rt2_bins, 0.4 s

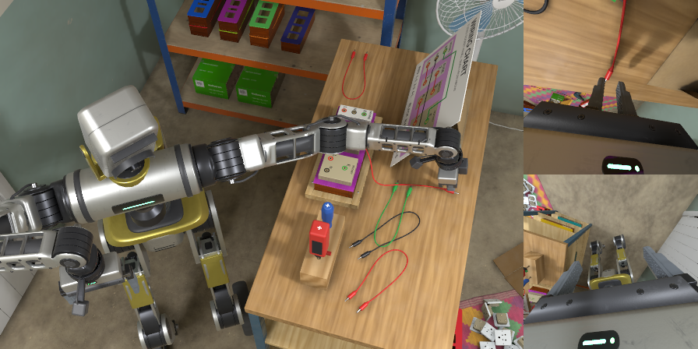R 330 -91 347, 0 0 -100, 0 -100 0, 110. L 120 813 49, 0 24 -97, -87 48 12, 22. Base. Camera 930 169 1505, -56 9 -82, 25 96 -7

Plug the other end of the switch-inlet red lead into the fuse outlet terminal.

0 128 128 128 128 128 128 0 129 128 106 129 127 126 205 128 128 128
